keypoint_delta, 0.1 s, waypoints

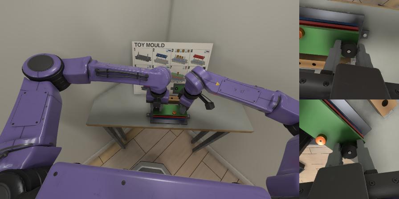R 173 514 294, 1 100 -1, 62 0 79, 30. L 34 513 299, 0 100 0, -99 0 11, 31. Base. Camera 1423, 0 83 56, 100 0 0

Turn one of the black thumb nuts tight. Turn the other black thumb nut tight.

R501500500486500484512500514 L501500500479500503517501499 B500500500
